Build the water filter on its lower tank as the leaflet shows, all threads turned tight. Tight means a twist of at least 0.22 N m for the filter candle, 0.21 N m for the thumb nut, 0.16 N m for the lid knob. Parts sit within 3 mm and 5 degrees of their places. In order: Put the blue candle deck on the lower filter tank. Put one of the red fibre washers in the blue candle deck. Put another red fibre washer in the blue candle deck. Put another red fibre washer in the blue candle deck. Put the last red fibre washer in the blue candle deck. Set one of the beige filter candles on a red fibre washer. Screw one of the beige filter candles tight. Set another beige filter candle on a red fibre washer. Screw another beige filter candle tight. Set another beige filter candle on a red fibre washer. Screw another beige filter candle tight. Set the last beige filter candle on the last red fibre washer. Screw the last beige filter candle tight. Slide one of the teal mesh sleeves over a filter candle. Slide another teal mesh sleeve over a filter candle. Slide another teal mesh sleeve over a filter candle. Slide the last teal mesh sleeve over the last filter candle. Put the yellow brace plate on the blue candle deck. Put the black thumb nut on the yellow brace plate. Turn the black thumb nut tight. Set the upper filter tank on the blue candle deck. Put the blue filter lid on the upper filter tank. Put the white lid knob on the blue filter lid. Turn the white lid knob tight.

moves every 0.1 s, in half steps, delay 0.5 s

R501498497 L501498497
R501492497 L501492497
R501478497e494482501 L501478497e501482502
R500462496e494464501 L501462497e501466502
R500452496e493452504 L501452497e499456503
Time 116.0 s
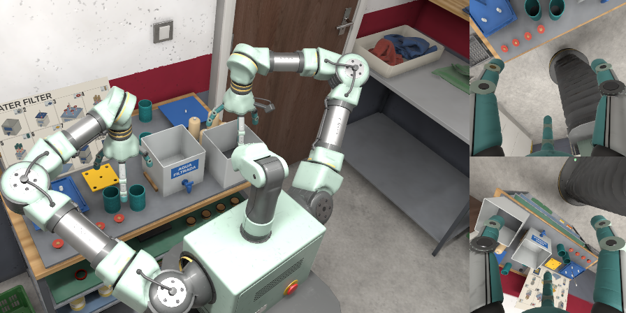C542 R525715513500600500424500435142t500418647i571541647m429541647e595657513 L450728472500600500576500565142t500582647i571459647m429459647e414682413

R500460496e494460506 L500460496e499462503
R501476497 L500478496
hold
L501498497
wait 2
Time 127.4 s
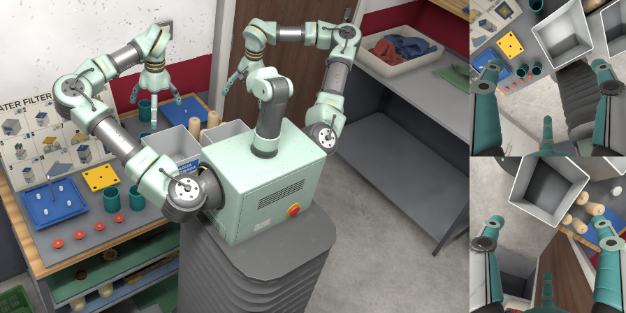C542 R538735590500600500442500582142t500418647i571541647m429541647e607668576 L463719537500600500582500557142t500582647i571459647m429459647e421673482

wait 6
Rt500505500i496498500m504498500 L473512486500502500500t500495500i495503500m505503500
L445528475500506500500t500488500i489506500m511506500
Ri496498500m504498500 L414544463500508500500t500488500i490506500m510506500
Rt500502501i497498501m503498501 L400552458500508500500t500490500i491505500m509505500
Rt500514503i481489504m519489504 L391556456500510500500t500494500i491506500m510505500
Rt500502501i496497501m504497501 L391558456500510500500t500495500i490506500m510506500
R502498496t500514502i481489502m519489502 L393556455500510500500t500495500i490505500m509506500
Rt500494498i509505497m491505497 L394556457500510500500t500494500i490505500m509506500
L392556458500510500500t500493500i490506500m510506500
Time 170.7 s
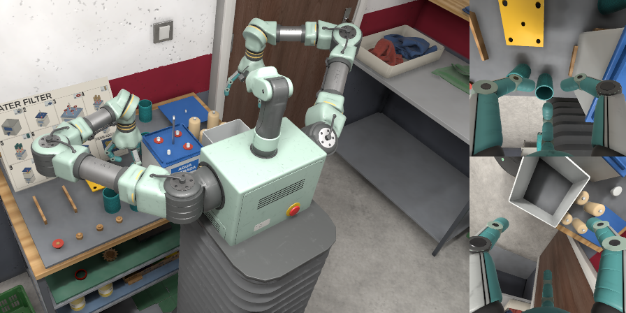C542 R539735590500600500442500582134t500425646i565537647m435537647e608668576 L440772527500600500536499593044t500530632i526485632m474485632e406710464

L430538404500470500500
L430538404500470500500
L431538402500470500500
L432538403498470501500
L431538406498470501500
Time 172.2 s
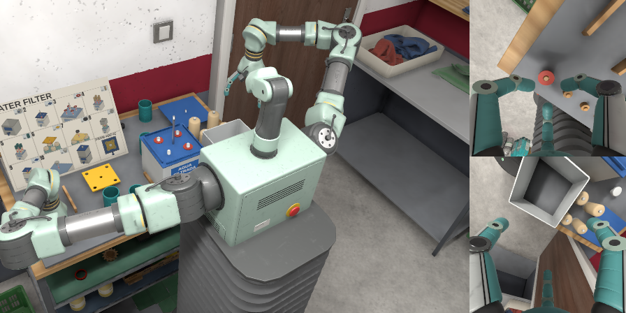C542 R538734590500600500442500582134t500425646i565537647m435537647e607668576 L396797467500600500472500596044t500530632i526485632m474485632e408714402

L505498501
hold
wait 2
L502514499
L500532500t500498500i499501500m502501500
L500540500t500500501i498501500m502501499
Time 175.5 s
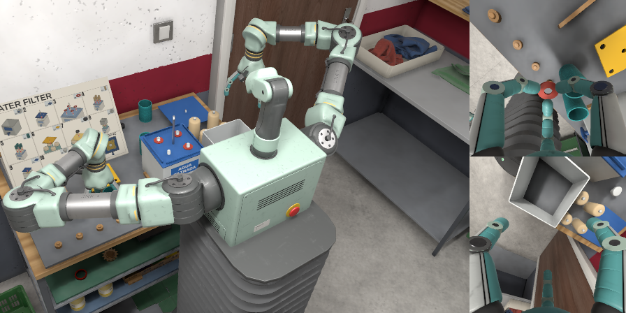C542 R538734590500600500442500582134t500425646i565537647m435537647e607668576 L427781497500600500450500587027t500522632i518489632m482489632e402717431

L587454578502482499500
L585454577502482499500
L585454577500482500500
L585458577500482500500
L581468572500484500500
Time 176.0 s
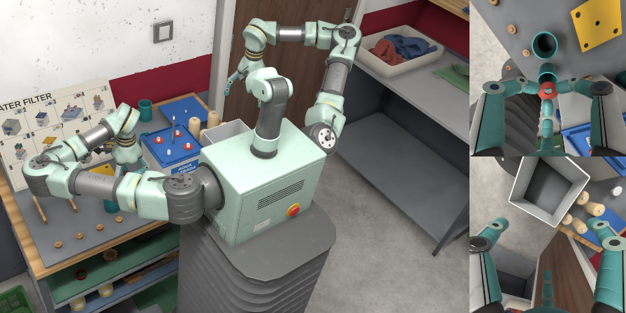C542 R538735590500600500442500582134t500425646i565537647m435537647e607668576 L446771515500600499438500579027t500522632i518489632m482489632e405716459

L562498556502488499500
L539526533502492499500
L516532511
hold
L501502497
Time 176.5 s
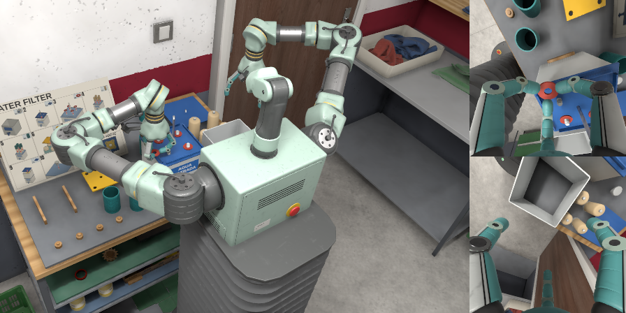C542 R538735590500600500442500582134t500425646i565537647m435537647e607668576 L463762532500600500429500570027t500522632i518489632m482489632e416712484

hold
hold
hold
hold
L497498495
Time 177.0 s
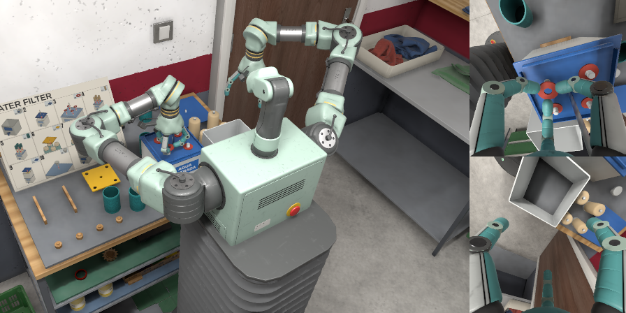C542 R539735590500600500442500582134t500425646i565537647m435537647e607668575 L474764542500600500424500565027t500522632i518489632m482489632e423715494

L494498494
hold
hold
hold
L503504498
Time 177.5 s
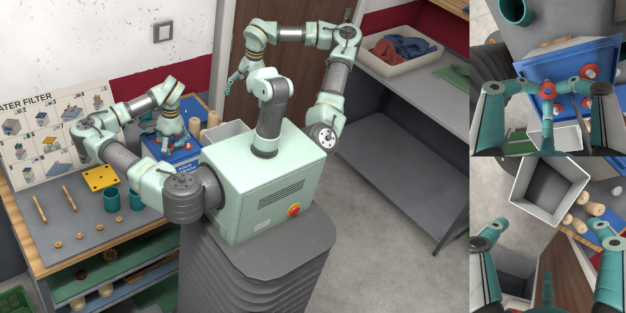C542 R539735590500600500442500582134t500425646i565537647m435537647e608668575 L474764542500600500424500565027t500522632i518489632m482489632e424715494

L505510497
L505514497
L502512496
L500510496
L498510497
hold
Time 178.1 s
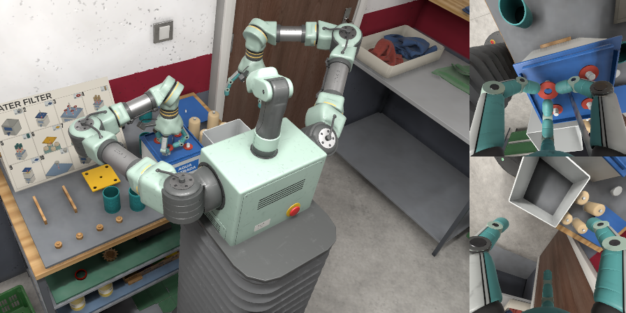C542 R539735590500600500442500582134t500425646i565537647m435537647e608668576 L473764542500600500424500565027t500522632i518489632m482489632e423715493

hold
hold
L501498497
hold
hold
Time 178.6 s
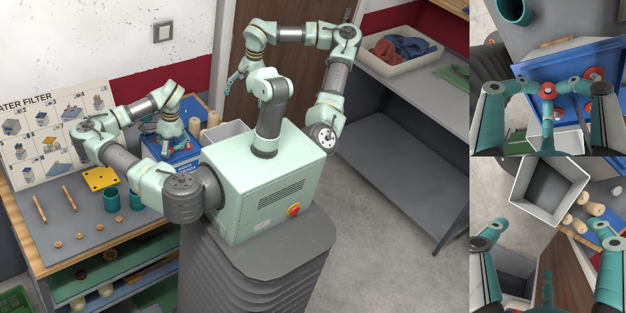C542 R539735590500600500442500582134t500425646i565537647m435537647e608668576 L474767542500600500424500565027t500522632i518489632m482489632e423717493

L500502496
L500508496i494505496
L500512496
L499512498t500496498i495504497m505503497
Lt500499499i498501499m502501499
Lt500501500i501499500m499500500
Lt500502500i502499500m498499500
R499500494 Lt500504500i503498500m496498500
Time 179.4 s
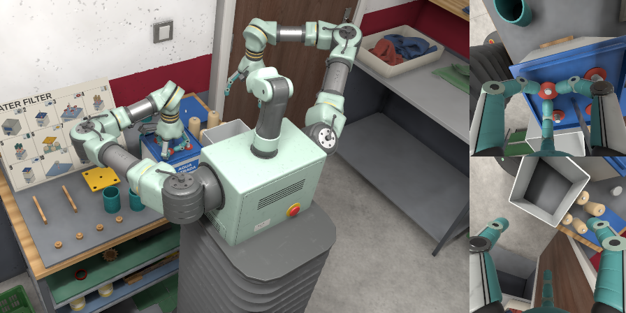C542 R539735590500600500442500582134t500425646i565537647m435537647e608668576 L474769541500600500424500565027t500522632i518489632m482489632e424718493

R486518478 Lt500507500i506496500m493496500
R475540459 L500492496i506497500
R462562439 L500468496
R457576430e449524524 L493438493
R458588432500502500500 L473414483
